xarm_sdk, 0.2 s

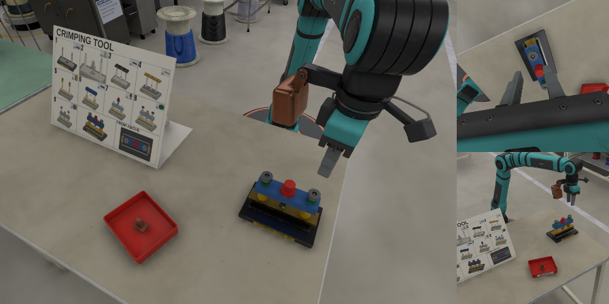R 735 242 224, 0 0 -100, 99 -11 0, 36. Base. Camera 1091 219 564, -61 -31 -73, -48 88 3
arm.set_servo_cartesian([734.6, 242.4, 223.7, 179.9, 0.1, 84.0])
arm.set_gripper_position(280)
base.move(0.0, 0.0, 0.0)

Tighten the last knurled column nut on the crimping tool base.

arm.set_servo_cartesian([734.3, 242.5, 231.2, 180.0, 0.0, 84.0])
base.move(0.2, 0.2, 0.0)
